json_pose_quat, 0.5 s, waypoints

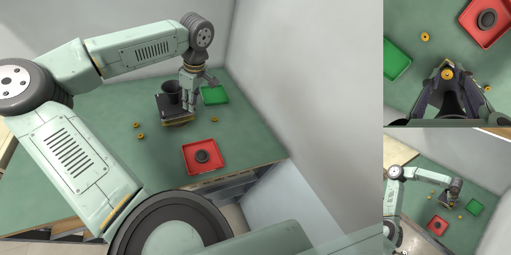R 643 -133 120, 4 3 -100, -66 75 0, 31. Base. Head -15 52. Camera 228 -20 520, 60 -16 -79, -26 -96 0
{"arm": {"position": [0.643, -0.133, 0.120], "rotation": [0.024, -0.352, 0.936, 0.010], "gripper": 0.031}, "base": [0.000, 0.000, 0.000], "head": [-0.266, 0.905]}

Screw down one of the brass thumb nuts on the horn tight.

{"arm": {"position": [0.643, -0.133, 0.119], "rotation": [0.028, -0.790, 0.612, -0.002]}}
